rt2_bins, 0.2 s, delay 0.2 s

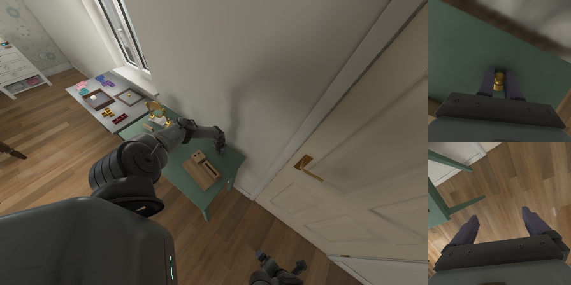R 371 -50 202, 7 17 -98, 38 -91 -13, 94. L 399 642 18, 18 19 -97, 74 -67 0, 25. Base. Head 74 54. Camera 180 70 961, 16 57 -81, 96 -27 0

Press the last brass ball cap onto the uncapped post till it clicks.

0 128 128 128 128 128 128 0 102 125 141 126 132 96 255 128 128 128 128 128
